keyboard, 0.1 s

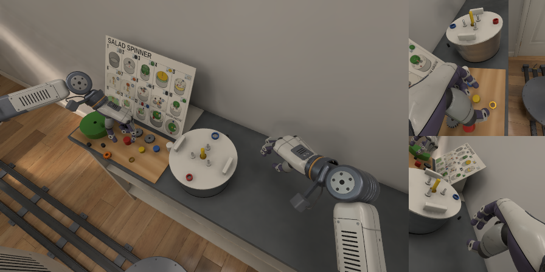R 177 555 289, -18 94 30, -48 -35 81, 27, tips 15 26 124, 24 68 126, 6 68 125, -9 40 66, -21 39 60. L -296 635 414, -4 92 -39, -100 -5 -1, 30, tips 15 -15 124, 15 -76 125, 6 -44 74, -10 -40 66, -21 -39 59. Base. Camera 753, -2 83 55, 100 2 0

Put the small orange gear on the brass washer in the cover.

R> x1 L> a20 f10 w5 k2 e3 z2
